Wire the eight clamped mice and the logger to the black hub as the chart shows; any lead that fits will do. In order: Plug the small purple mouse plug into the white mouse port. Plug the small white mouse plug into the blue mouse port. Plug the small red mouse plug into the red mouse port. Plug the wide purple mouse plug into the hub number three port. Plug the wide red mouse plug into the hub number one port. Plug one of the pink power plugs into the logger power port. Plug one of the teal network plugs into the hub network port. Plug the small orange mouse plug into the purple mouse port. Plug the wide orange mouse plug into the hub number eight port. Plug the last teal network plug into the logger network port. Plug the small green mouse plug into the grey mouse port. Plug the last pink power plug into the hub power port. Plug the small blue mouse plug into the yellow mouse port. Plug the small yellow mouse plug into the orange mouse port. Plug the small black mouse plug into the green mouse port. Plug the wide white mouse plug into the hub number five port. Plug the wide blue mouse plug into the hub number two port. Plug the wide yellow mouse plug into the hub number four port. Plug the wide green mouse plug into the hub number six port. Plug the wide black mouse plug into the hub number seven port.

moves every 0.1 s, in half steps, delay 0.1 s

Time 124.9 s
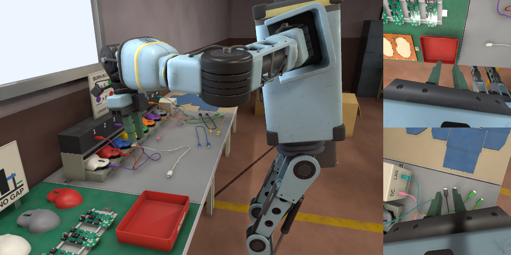C521 R517604659497591542600501506025e595547645 L459573423514599494540500592028e514523380

R599540467494586500500e528504497
R597542469494584500500
R578544474496568501500
R547550482496542501500
R520540491498520500500
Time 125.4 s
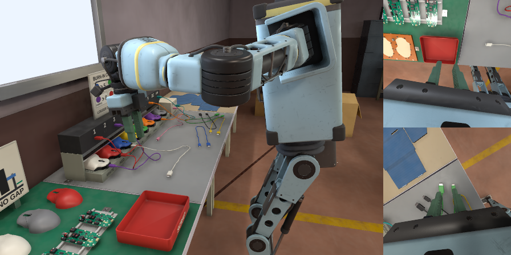C521 R539615651522593531580501440025e602548644 L459573423514599494540500592028e514523380

R505520497
hold
R500500500
hold
R500512500
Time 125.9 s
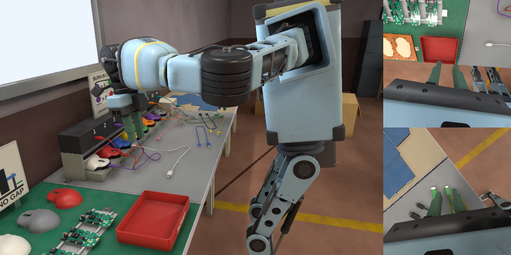C521 R541618650524593529577500436025e602550643 L459573423514599494540500592028e514523380

R498536499500498498500
R497548497
R497542497
R500528500
hold
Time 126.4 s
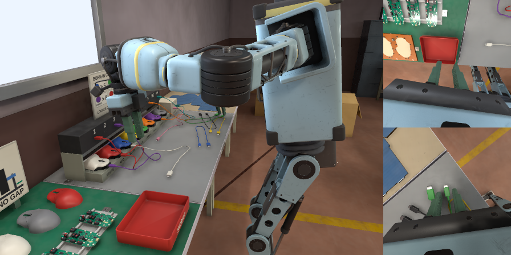C521 R540628650524593529577499437025e601556640 L459573423514599494540500592028e514523380

hold
R500500500
hold
R500504500
R500508500
R500510500
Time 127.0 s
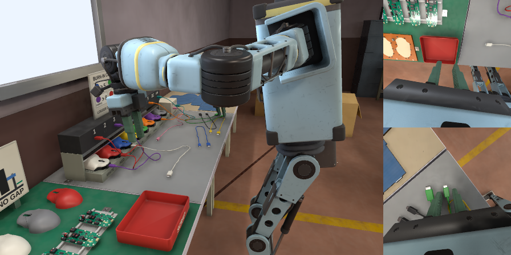C521 R540629650524593529578500437025e601556640 L459573423514599494540500592028e514523380

R500510498
R500510498
R500500500
hold
hold
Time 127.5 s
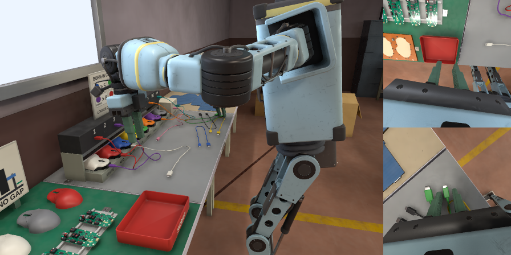C521 R540630650524593529578500437025e601556640 L459573423514599494540500592028e514523380

hold
hold
hold
R500500498500500500474
hold
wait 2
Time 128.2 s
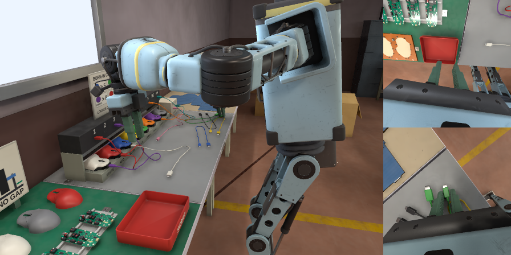C521 R540630650524593529578500437012e601556640 L459573423514599494540500592028e514523380

R500492500
R498466500
R487440497500490500500
R457428486500462500500
R428432475502436500500
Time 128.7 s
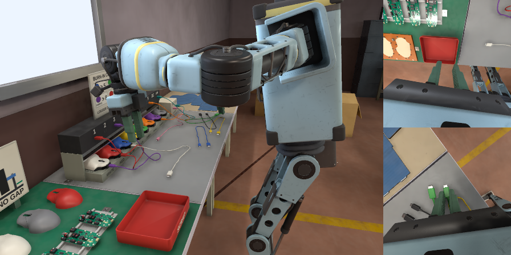C521 R538621649522593531581500442012e600552642 L459573423514599494540500592028e514523380

R410446469502420500500
R402460465502414500500
R400464463502410501500
R402464465502410501500
R402464465500410502500
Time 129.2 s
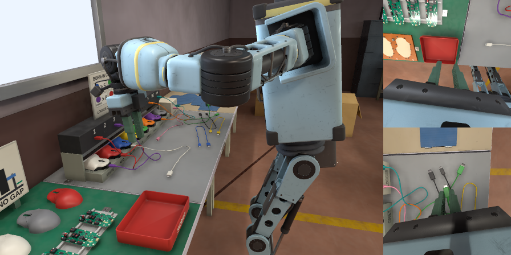C521 R514608640494592539599500515012e589553641 L459573423514599494540500592028e514523380

R402466465500412502500
R402464465502410501500
R402468463502410501500e459486500
R401476465500412502500
R402498471499420502500
